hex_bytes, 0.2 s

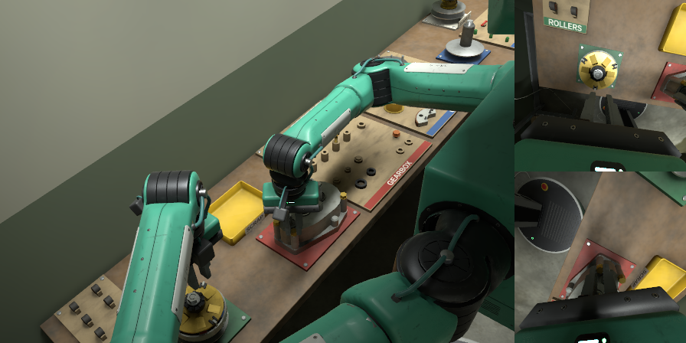R -4 803 694, 0 100 0, -100 0 6, 12. L -177 705 512, 0 100 0, 66 0 75, 19. Base. Camera 880, -7 67 74, 99 10 0

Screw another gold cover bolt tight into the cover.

800800800800800800C1E800800800800800800D49800800800
